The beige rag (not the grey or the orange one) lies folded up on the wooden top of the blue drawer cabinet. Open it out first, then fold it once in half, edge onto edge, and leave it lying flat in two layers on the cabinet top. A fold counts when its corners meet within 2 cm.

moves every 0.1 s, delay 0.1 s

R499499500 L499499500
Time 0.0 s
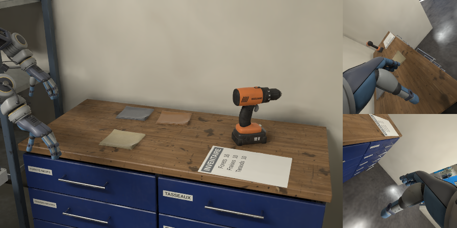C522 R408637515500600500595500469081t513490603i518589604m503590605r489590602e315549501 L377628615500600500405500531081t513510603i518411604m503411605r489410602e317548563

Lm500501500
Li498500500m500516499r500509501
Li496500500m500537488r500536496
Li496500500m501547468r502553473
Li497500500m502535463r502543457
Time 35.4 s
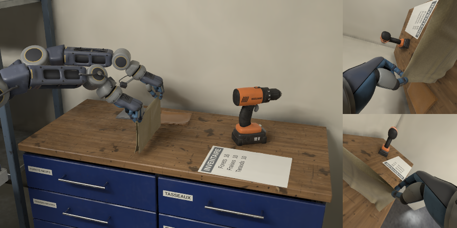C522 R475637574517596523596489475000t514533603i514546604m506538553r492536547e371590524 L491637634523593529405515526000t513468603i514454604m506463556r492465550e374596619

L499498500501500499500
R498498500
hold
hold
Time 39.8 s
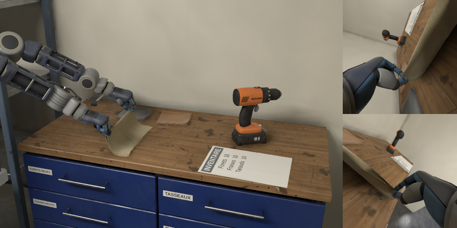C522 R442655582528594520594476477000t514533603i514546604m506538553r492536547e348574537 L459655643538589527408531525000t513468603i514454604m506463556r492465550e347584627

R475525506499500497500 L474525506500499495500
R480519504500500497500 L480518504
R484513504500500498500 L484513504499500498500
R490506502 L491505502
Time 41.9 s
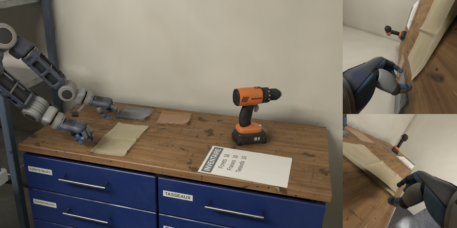C522 R423661585531593520594472483022t512515605i513564606m505537563r492534556e338571543 L439661646540585533409537517023t513485604i513436605m505464562r492466555e343573619

R486467476500494505500t500496500i500504500 L490466482500495504500t500505500i500495500
R486465472500493505500t500496500i500504500 L490463480500495504500
R486465472501493506500t500495500i500505500 L489462481500495504500t500505500i499495500
R488468474501494506500 L491466481500496504500
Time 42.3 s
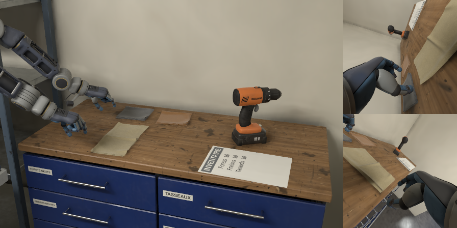C522 R418648575523595524597479492030t512510605i513569606m505537563r492534556e331560529 L435647638533588535406532509030t512490604i513431605m505464562r492466555e340562604

R489473479500495505500 L492472485499496504500i500498500
R493484488500496502500 L495483491
hold
hold
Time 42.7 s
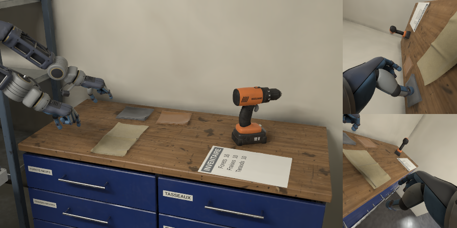C522 R414639568516595526599484498034t512507605i513571606m505537563r492534556e324554518 L433638633528589536404528505035t512493604i513428606m505464562r492466555e335555593

hold
hold
hold
hold
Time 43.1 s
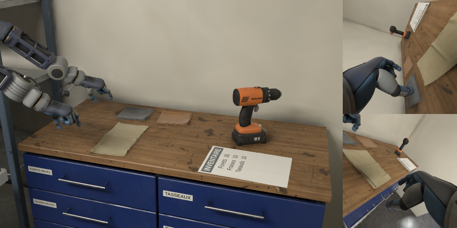C522 R414639568516595526599484498034t512507605i513571606m505537563r492534556e324554517 L433638633528589536404528505035t512493604i513428606m505464562r492466555e334555593

hold
hold
hold
hold
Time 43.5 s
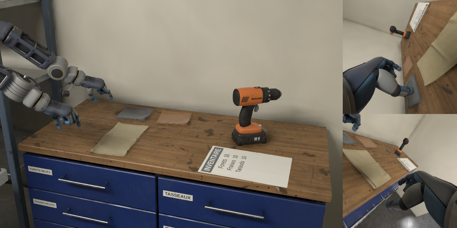C522 R414639568516595526599484498034t512507605i513571606m505537563r492534556e324554517 L433638633528589536404528505035t512493604i513428606m505464562r492466555e334555593

done
